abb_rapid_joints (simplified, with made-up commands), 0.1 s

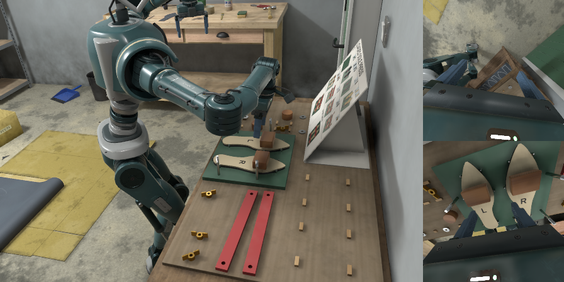R joints 72 71 -75 119 -89 92 85, 364 -297 118, -10 7 -99, -62 -79 1, 76. L joints 98 73 -70 119 -73 113 133, 347 322 286, 0 1 -100, 99 -12 -1, 110. Torso joints 427. Base. Camera -94 -1243 730, 25 81 -53, 94 -34 -8
T_ROB_R: MoveAbsJ [72.4,71.2,-75.1,118.8,-89.2,92.0,85.3], v10, fine, tool0;
T_ROB_R: g_MoveTo 75.7;
T_ROB_L: MoveAbsJ [98.2,72.8,-70.2,119.4,-73.4,113.0,133.3], v10, fine, tool0;
T_ROB_L: g_MoveTo 110.0;
Set_torso [426.8];
Set_base [0.0,0.0,0.0];

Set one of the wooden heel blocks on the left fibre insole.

T_ROB_R: MoveAbsJ [74.8,60.6,-77.3,117.3,-92.2,92.5,95.0], v500, fine, tool0;
T_ROB_L: MoveAbsJ [98.2,72.8,-70.2,119.3,-73.4,113.0,133.3], v10, fine, tool0;
Set_base [-0.2,0.0,0.0];
